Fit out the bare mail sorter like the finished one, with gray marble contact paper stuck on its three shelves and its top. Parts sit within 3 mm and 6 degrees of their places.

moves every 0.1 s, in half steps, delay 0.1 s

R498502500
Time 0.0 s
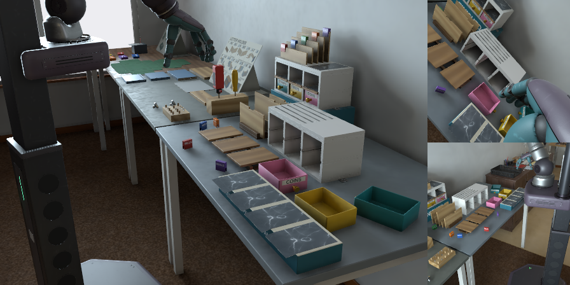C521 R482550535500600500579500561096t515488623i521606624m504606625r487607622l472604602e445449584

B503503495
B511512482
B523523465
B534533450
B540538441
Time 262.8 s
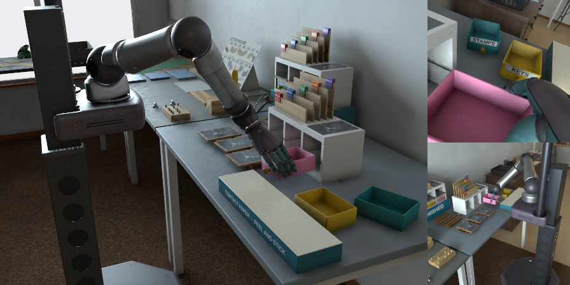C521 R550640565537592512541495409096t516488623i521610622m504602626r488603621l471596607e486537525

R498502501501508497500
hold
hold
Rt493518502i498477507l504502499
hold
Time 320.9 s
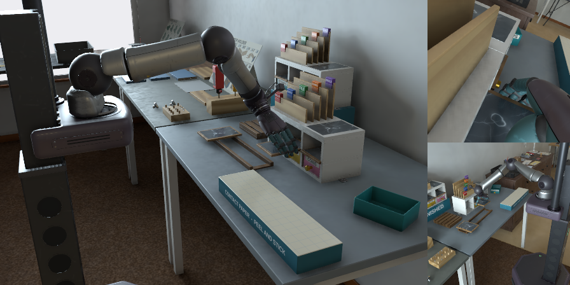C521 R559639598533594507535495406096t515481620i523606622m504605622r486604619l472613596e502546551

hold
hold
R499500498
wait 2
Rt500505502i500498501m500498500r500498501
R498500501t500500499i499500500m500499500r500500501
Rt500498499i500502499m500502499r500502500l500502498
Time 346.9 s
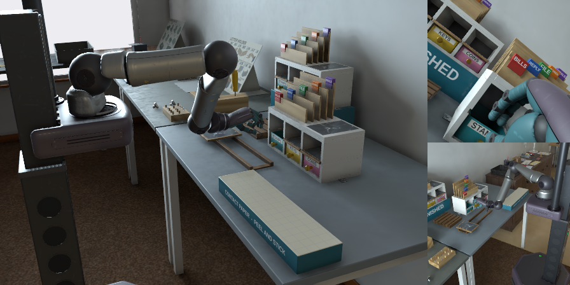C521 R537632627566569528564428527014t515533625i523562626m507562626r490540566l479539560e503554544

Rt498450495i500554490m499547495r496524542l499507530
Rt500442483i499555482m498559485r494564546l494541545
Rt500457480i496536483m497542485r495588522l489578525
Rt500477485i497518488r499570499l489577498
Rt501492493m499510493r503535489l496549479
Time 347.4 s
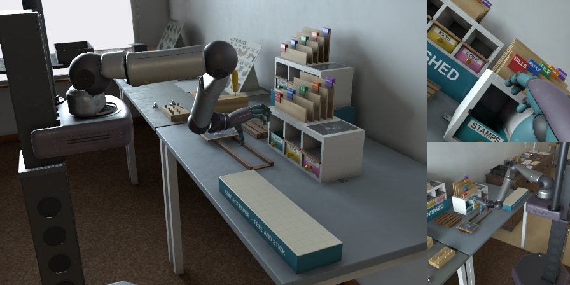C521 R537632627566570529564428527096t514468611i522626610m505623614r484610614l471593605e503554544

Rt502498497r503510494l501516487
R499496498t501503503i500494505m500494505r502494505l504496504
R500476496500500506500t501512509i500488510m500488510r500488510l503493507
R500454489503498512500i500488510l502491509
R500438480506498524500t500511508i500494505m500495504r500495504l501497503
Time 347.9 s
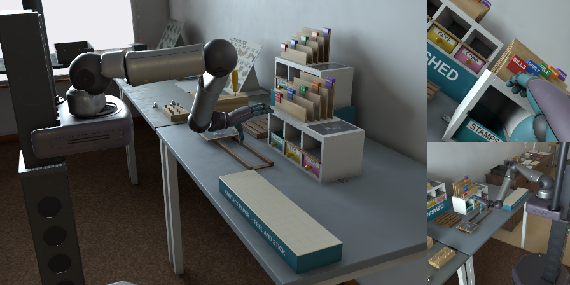C521 R537630627565571528565429527096t515470613i521622614m504620617r487621613l471616593e503553543

R497436473509498533500i500497502m500499500r500496502l500498502
R498442470511500541500t500502501i500496502m500497501l500499501e468408418
R497454471512500545500t500494495i500497502m500498501
R494464474510502546500t500498498
R493472477510504546500t500503501
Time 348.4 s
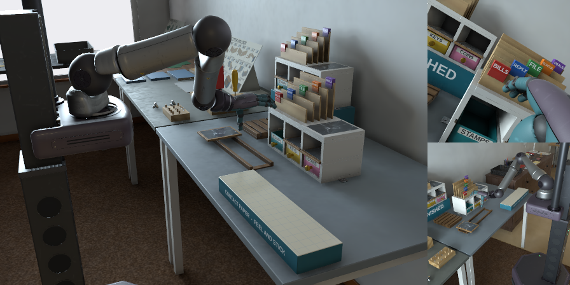C521 R536618622545583534581447523096t515475616i521615619m504615620r487616616l472613596e499537530

R490478480510506546500t500514506i500493503m500496501
R489484483510510546500t500500501i500499500m500500501
R485488489508512544500t500501500i500499500m500499500
R483490496507516543500t500495498i500504498m500502499
R482494503504520542500e472442522
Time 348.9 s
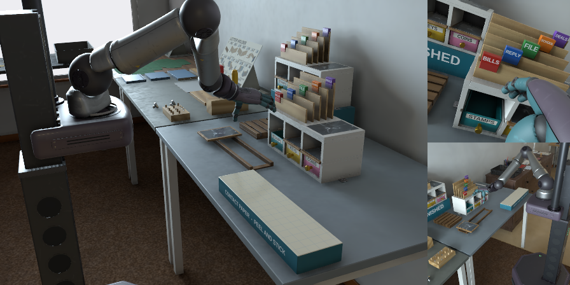C521 R533614619518591538596475514096t515480618i521613620m504614621r487616616l472613596e492525523

R480498510502524540500m500501500
R475504519498526538500
R471506525497530534500
R468508533493532531500
R466512542492536527500
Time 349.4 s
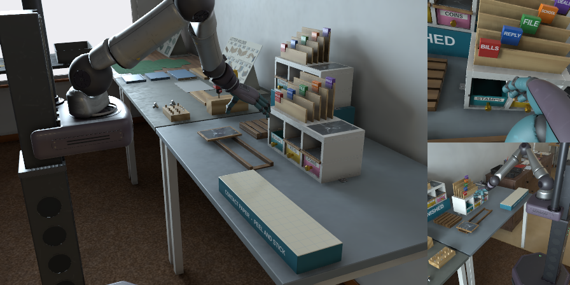C521 R528614622499593537600503496096t515479618i521615619m504615620r487616616l472613596e489516530

R464514550488538522500
R461516557486540519500
R462516564486542512500
R461518568483544507500
R462520570484544502500
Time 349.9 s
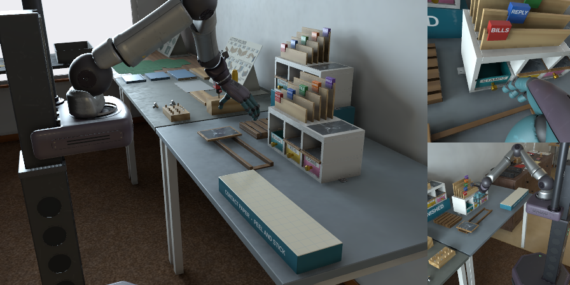C521 R520617633495595531593515467096t515479618i521615619m504615620r487616616l472613596e491517549

R462520574484544498500
R464522576485544495500
R464522576486544493500e481552625
R466526575487544490500
R468530574486542488500
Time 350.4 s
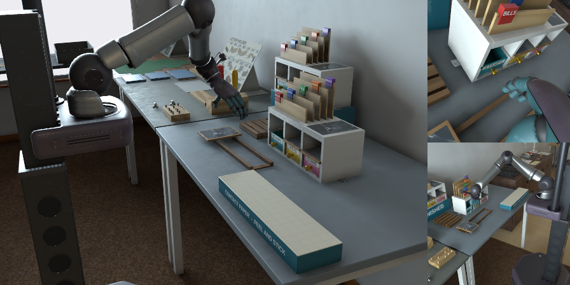C521 R513621649505598520577508437096t515479618i521615619m504615620r487616616l472613596e489526575

R470534573488542488500
R473538570490542487500
R476548562493544488500
R480554552494542490500
R487556536496536495500
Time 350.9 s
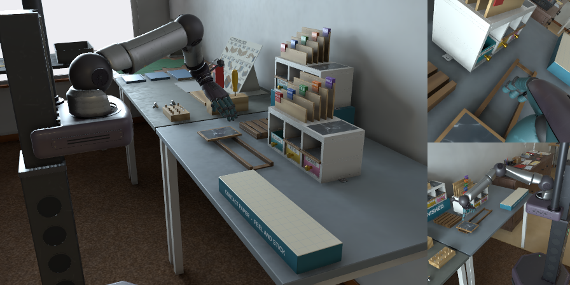C521 R508629664518598508554497416096t515479618i521615619m504615620r487616616l472613596e480542600

R491548521497526499500
R497532508501516502500
hold
hold
R499502498
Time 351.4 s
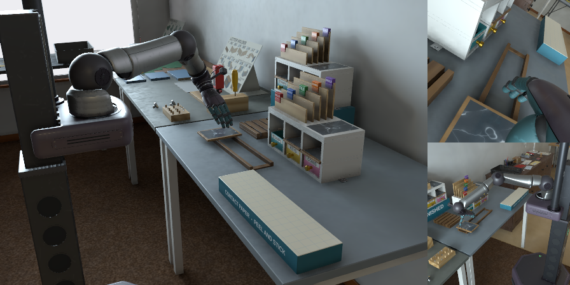C521 R507637668519598503540495408096t515479618i521615619m504615620r487616616l472613596e474555610

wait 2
R499520498
R497538499
R497554499
R497556499499498498500
R497554499
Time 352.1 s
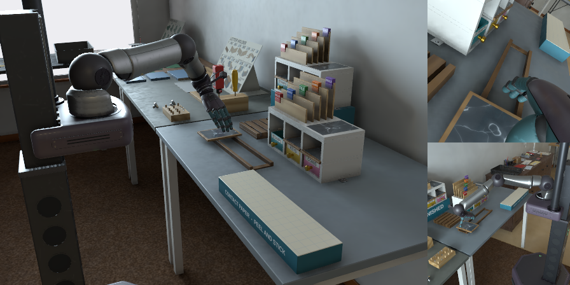C521 R507642668519598504540495409096t515479618i521615619m504615620r487616616l472613596e473558611

R497548499
R499532498
R499516498
hold
hold
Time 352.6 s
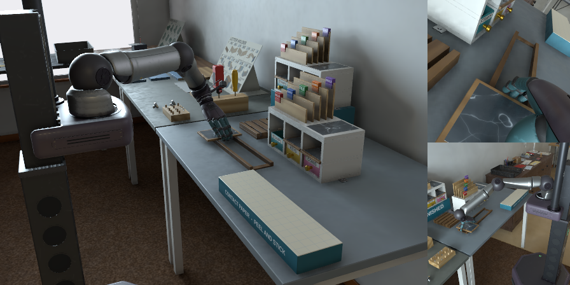C521 R507651668520598503541495409096t515479618i521615619m504615620r487616616l472613596e471565612

hold
Rt499501501i501498502m500498502r500498502
Rt500506503i501494502m500494501r499494502
Rt500510504i501494502m499494501r498494502
Rt501504502i501494502m499494501r499494502
Rt499497499i500498501m500494501r500494502
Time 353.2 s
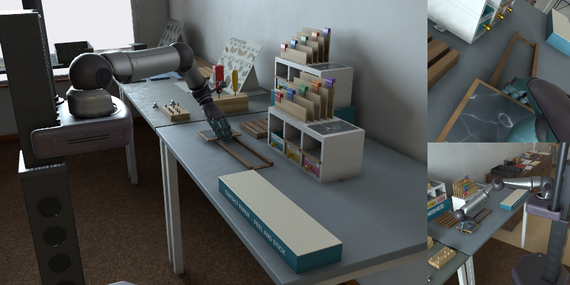C521 R507651668520598503541495409096t515484620i522610621m504610621r486610618l472613596e471565613

Rt500499500i500494502m500494501r500494502
Rt500507503m500494501r500494502
Rt501505502m500494501r500494501
Rt501511504m500494501r500494501
Rt501513504r500494501
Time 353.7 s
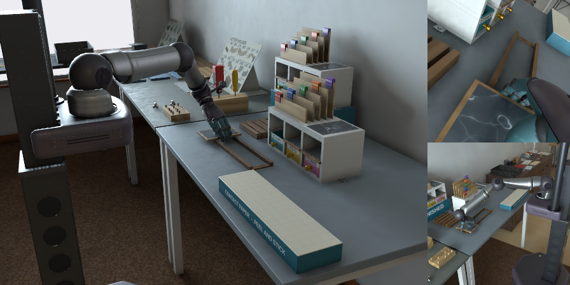C521 R507651668520598503541495409096t516481620i522606622m503604623r486604620l472613596e471565612

Ri500497501
Rt500514504
Rt499513503i500496501
Rt498510503
R499496498
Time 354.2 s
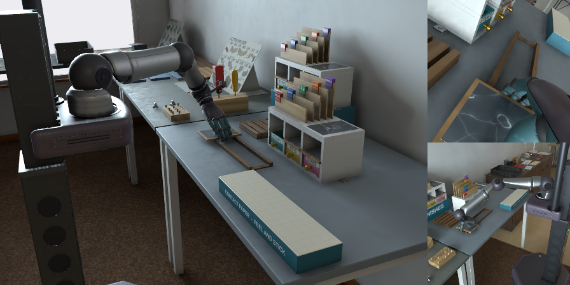C521 R507651668520598504541495409096t519484621i522607622m503605623r486604620l472613596e471564612

R498486496
R498472496
R498456496
R508452484
R523464456
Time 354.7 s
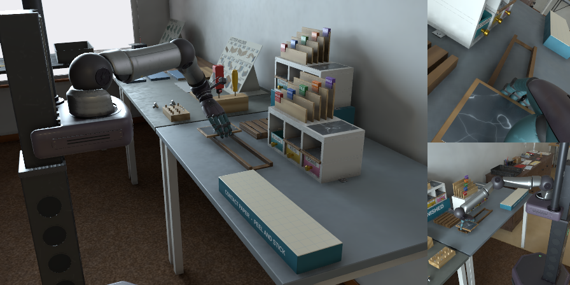C521 R507646668520598503541495409096t518483621i522607622m503604623r486604620l471613596e472562612

R541480427501500502500
R555492403
R564494393
R567492390498498501500
R568490389
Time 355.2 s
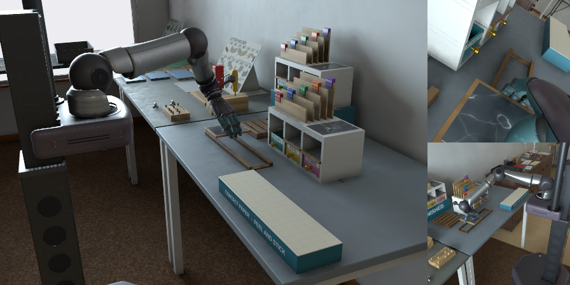C521 R516642651519598504541495409096t518483621i522607622m503604623r486604620l471613596e483552600

R569486389500498500500
R567484392
R566484394501500497500
R563488407
R556494427
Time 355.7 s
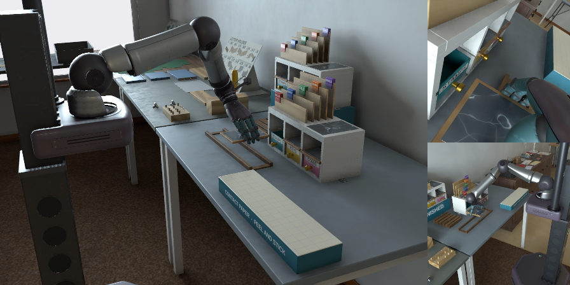C521 R531639629520598504542495409096t518483621i522607622m503604623r486604620l471613596e493542582

R543498452
hold
R509500490
hold
hold
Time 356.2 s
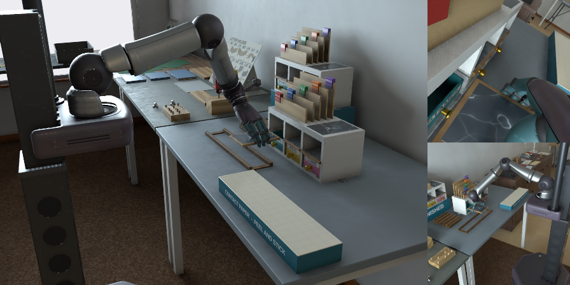C521 R538639621520598504542495409096t518483621i522607622m503604623r486604620l471613596e495540575

R506500498501496502500
R510500498502494504500
R514500498502494504500
R513500501
R512502502
R510502502
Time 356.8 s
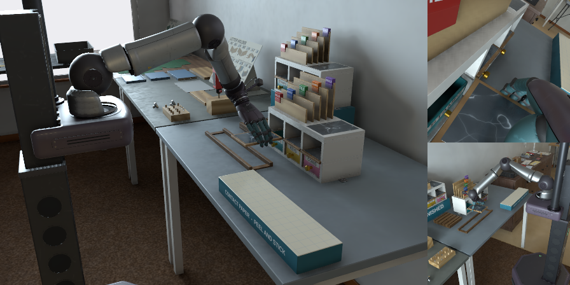C521 R540639621518598505545496411096t518483621i522607622m503604623r486604620l471613596e496540574

hold
hold
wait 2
R501500497
R503500497500502500500
R504500498500506500500
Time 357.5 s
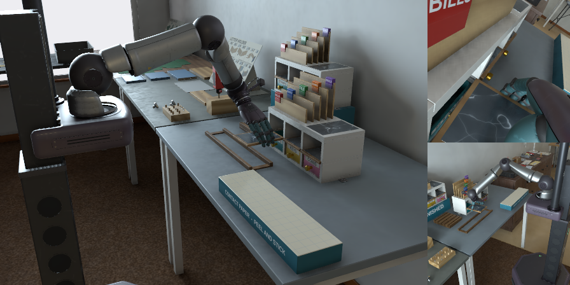C521 R541639622518598505545496411096t518483621i522607622m503604623r486604620l471613596e496541574

R501500502500508500500
R502500504500510500500
R502500504500510500500
hold
hold
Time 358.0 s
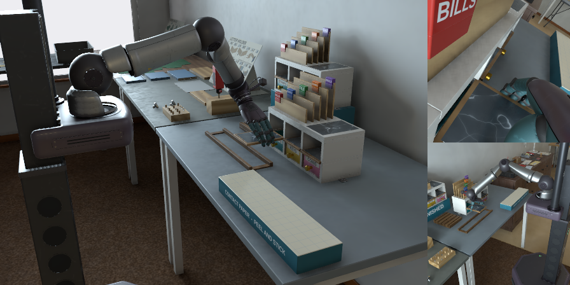C521 R542639622518598504540496408096t518483621i522607622m503604623r486604620l471613596e495542576

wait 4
R498500496
hold
hold
hold
R507500501
R515500505502502499500
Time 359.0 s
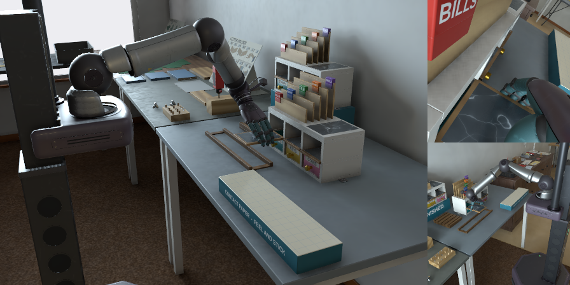C521 R542639623519598504539496408096t517482621i522606622m503604623r486604620l471613596e495542576

R523500508503502497500
R528500510503500492500
R528500510506500484500
R527500508509500479500
R523502508510500476500
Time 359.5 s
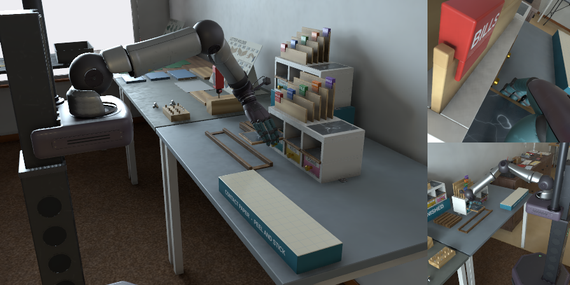C521 R547639625524597506538496408096t517482621i522606622m503604623r486604620l471613596e495544577

R518500506509500479500
hold
hold
hold
R501500497
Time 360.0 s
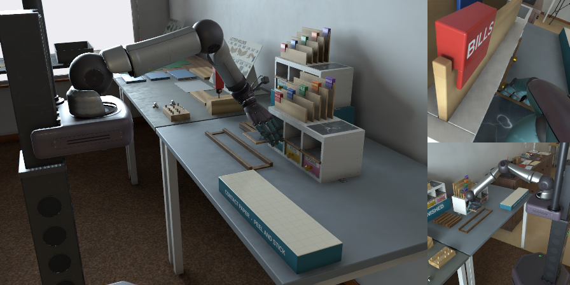C521 R551639626534594510538496407096t517483621i521606622m503604623r486603620l471613596e495544578

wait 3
R500500500t499508502i501497501m500497500r500497501
R498498501t500503501i500499500m500499500r500499500
R496488500t500499499i500501499m500501500r500501500l500501499
R493478499t500496498i500503498m500503500r500503500l500503497
R491470495t499494496i500505497m500505500r500505500l500505495
R490470496t499493495i500512494m501513495r501514494l500504496
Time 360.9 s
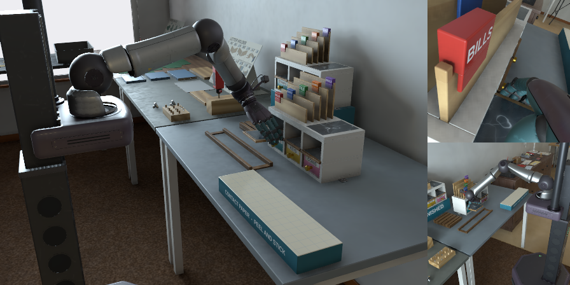C521 R551637626534593510537496407096t517481620i521608621m503606623r486605620l472613596e495543578

Rt498497498i500508497r501511495l500501499
R497492497i500503499m501507496
R499498498i500498502m501501500r501502499
hold
Rt500501500i500500501
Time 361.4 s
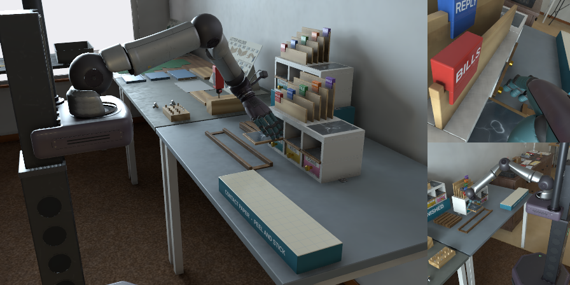C521 R549633626534593510538496407096t515476617i521616617m504618618r487617615l472613596e494540577

hold
R486500493501500502500t500510505i500489506m500488506r500488506l500484510
R463500485500504506500t500512506i500487507m500487506
R439500473500506511500i500487506m500487505r500488505
R419500467500508515500t500509504i500488503m500489502r500490502l500496502
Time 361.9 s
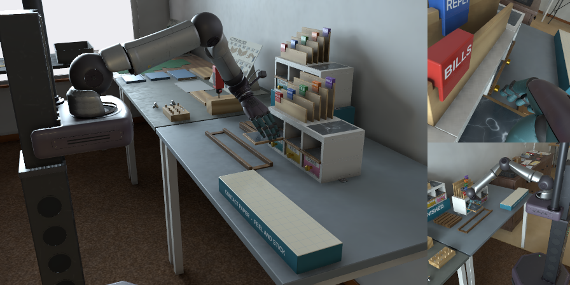C521 R546633625532594510537497407096t515486622i521607624m504607624r487607620l473598606e494539576

R410500462501508517500t500508502i500490501m500489500
R406500461499508518500t500508501i500495500m500495500r500494500
R416508466500508515500t500506500i500497500m500496500r500495500
R435522473499506513500t500504500r500496500
R468530485500504506500t500506501i500496500m500496500r500497500
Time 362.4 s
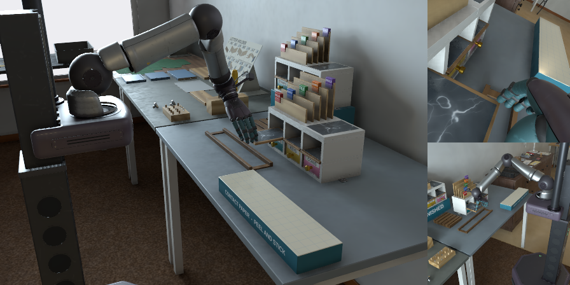C521 R528634618522597508531501405083t515497624i521595626m504596625r488597621l472596607e494533571

R504528498502502499500t500501500i500501500m499500500
R532518510503502492500t500508501i500497501m500498500e503514503
R546508517506500489500t500499500i500501500m500501500e502512506
R553504519505500487500e501512508
R559500521506500484500t501496499e499508509
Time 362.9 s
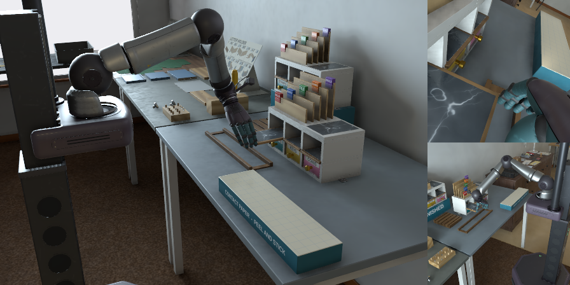C521 R530638619524596510530502405076t514502625i520594626m504594625r488595621l472596607e495536571

R557502522506500484500t501497499
R557500522506500484500t501501500m500499500
R556500520506500484500t501507501i500496500m500498500
R556500520506500484500t500508501
R550500516505500487500t500504500i500498500
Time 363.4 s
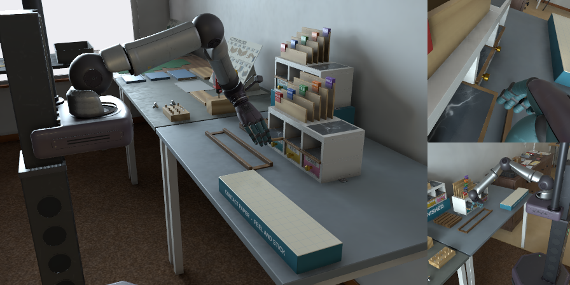C521 R543638624535593514530503405075t515503625i521592626m504593625r488595621l472596607e495539574

R540500513
R532500508t500497500i500502500m500501500
R525500507t500497500
R518500506t500497500
Rt500498500i500501500
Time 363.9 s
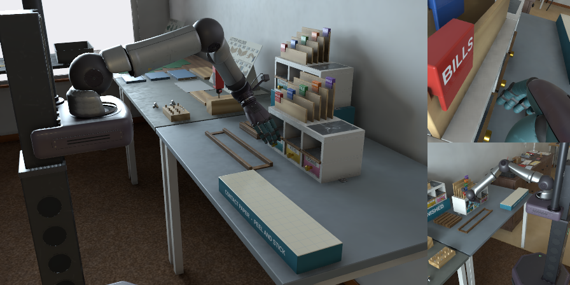C521 R551638627539591515530503405074t514503625i520592626m504593625r488595621l472596607e495543576

Ri501501500
Rt502497500
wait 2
R482496492
R461490484
R437468474
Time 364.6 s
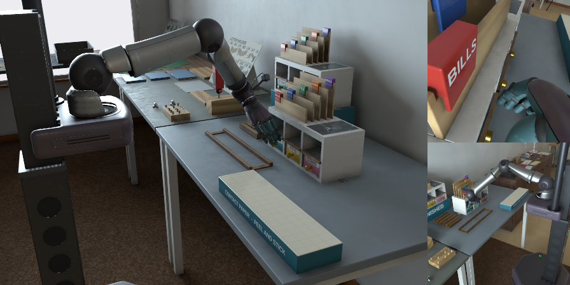C521 R551637627539591515530503405077t514501625i521593626m504594625r488595621l472596607e495543577

R424448469t501498500i500501500m500501500
R423430467
R427428470500500500500
R440436475
R455450480
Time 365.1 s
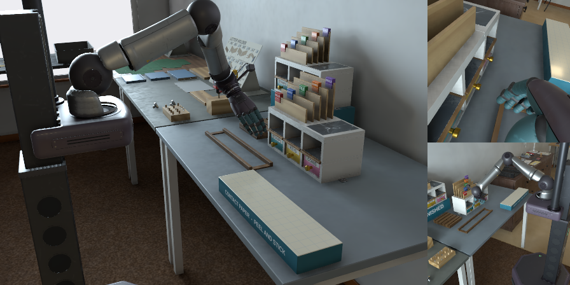C521 R536625621540590516531503405080t515499625i521594626m504594625r488595621l472596607e493529571

R472470486
hold
hold
hold
R499500498
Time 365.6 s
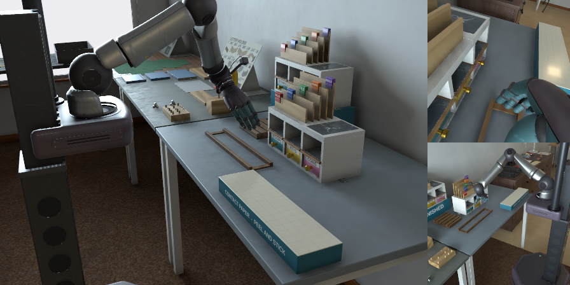C521 R531620619539591516530503405080t515499625i521594626m504594625r488595621l472596607e491523568

hold
hold
hold
hold
hold
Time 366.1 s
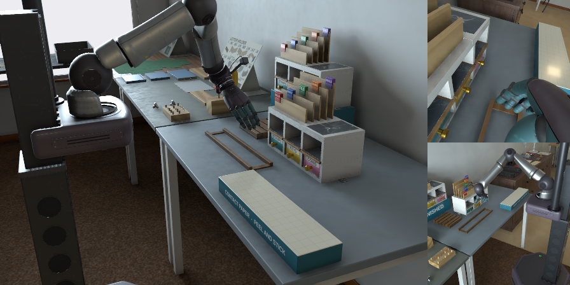C521 R531620619539591515530503405080t515499625i521594626m504594625r488595621l472596607e491523568

done
